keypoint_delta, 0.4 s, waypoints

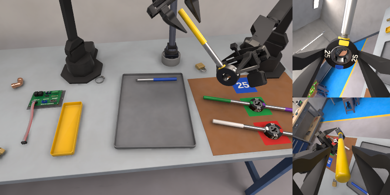R 117 261 501, 59 65 -48, -80 41 -43, 44. L 230 369 412, -65 -3 -76, -54 72 43, 59. Camera 647, -2 75 67, 100 2 0

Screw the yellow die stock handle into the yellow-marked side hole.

R499501499475532514517471485 L500500500505492495496508503
